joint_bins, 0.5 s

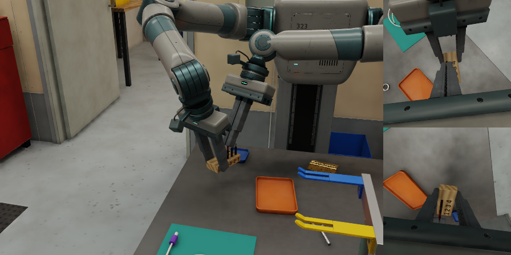R joints 108 37 -124 76 -51 80 -118, 643 -281 88, -28 20 -94, -58 -82 0, 39. L joints 96 -6 -93 87 -111 72 -118, 619 -253 138, 41 -29 -86, -58 -82 -1, 2. Torso joints 642. Camera 1525 -171 598, -89 -18 -42, -18 98 -2

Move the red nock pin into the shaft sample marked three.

128 128 128 128 128 128 128 0 128 128 128 128 128 128 128 1 128
